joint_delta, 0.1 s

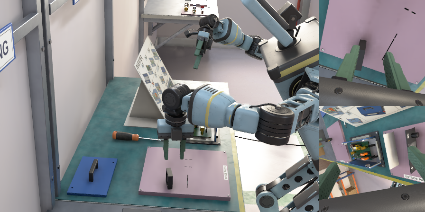R joints 64 70 -10 114 -65 80 42, 461 -304 177, 24 72 -65, 0 -67 -74, 110. L joints 136 64 -101 95 -83 92 -49, 522 405 91, 0 0 -100, -98 -18 0, 40. Torso joints 350. Base. Camera 482 1750 877, 6 -91 -41, -100 -8 3

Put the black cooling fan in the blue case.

L495514506452488506449500 B500500500
